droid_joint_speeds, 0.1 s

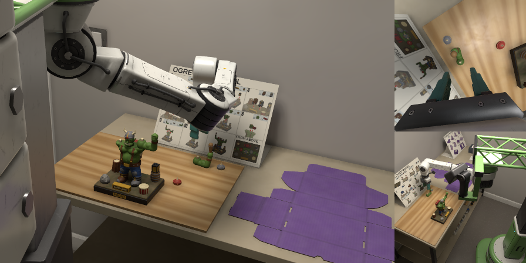R joints 73 61 -76 71 -122 92 121, 791 -308 971, 0 0 -100, -80 60 0, 47. Torso joints 572. Base. Camera -626 -253 1651, 90 -3 -43, 0 -100 7

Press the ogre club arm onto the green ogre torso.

[-0.05, -0.01, -0.03, -0.09, -0.04, -0.02, -0.01, 0.50, -0.001, 0.000, 0.000, 0.00]
